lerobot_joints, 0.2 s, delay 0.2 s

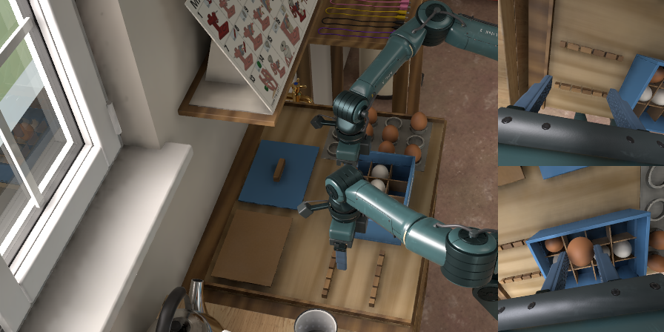R joints 106 19 -110 78 -72 80 -114, 528 -83 141, 0 -1 -100, -20 -98 1, 40. L joints 106 27 -110 79 -74 80 -143, 539 144 139, 0 0 -100, -19 -98 0, 86. Torso joints 397. Base. Camera 513 1111 1428, 15 -68 -72, -99 -10 -11
{"right_j1.pos": 105.8, "right_j2.pos": 18.9, "right_j3.pos": -109.7, "right_j4.pos": 77.5, "right_j5.pos": -72.3, "right_j6.pos": 80.1, "right_j7.pos": -114.3, "right_grip.pos": 36, "left_j1.pos": 105.7, "left_j2.pos": 26.6, "left_j3.pos": -110.3, "left_j4.pos": 78.7, "left_j5.pos": -73.6, "left_j6.pos": 80.5, "left_j7.pos": -142.8, "left_grip.pos": 78, "t1.pos": 396.8, "forward.pos": 0.0, "left.pos": 0.0, "turn_left.pos": 0.0}

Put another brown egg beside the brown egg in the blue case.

{"right_j1.pos": 105.5, "right_j2.pos": 17.2, "right_j3.pos": -109.3, "right_j4.pos": 76.5, "right_j5.pos": -71.9, "right_j6.pos": 80.0, "right_j7.pos": -113.6, "right_grip.pos": 34, "left_j1.pos": 105.7, "left_j2.pos": 26.6, "left_j3.pos": -110.3, "left_j4.pos": 78.7, "left_j5.pos": -73.6, "left_j6.pos": 80.5, "left_j7.pos": -142.8, "left_grip.pos": 78, "t1.pos": 396.7, "forward.pos": 0.0, "left.pos": 0.0, "turn_left.pos": 0.0}
